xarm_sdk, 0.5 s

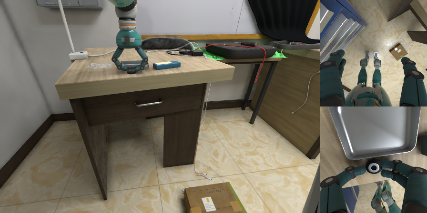R 589 -469 8, 1 0 -100, -74 -67 -1, 30, tips 0 -25 129, 12 22 130, -12 23 130. L 480 -22 249, 0 0 -100, 0 -100 0, 126, tips 0 75 145, 12 -74 147, -12 -74 147. Camera 149 -72 177, 52 -69 -50, -80 -60 0
right.set_servo_cartesian([589.2, -468.5, 7.8, -179.4, -0.4, -47.6])
right.set_gripper_position(202)
right.move_thumb(0.0, -24.6, 129.4)
right.move_index(11.5, 22.2, 130.3)
right.move_middle(-11.5, 22.6, 130.5)
left.set_servo_cartesian([480.2, -22.0, 249.4, 180.0, 0.0, 0.0])
left.set_gripper_position(850)
left.move_thumb(0.0, 75.1, 145.4)
left.move_index(11.5, -74.1, 146.5)
left.move_middle(-11.5, -74.1, 146.5)

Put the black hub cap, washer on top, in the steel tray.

right.set_servo_cartesian([590.0, -470.7, 3.6, -179.4, -0.4, -47.6])
right.set_gripper_position(292)
right.move_thumb(0.0, -31.2, 130.2)
right.move_index(11.5, 29.6, 130.2)
right.move_middle(-11.5, 29.7, 130.4)
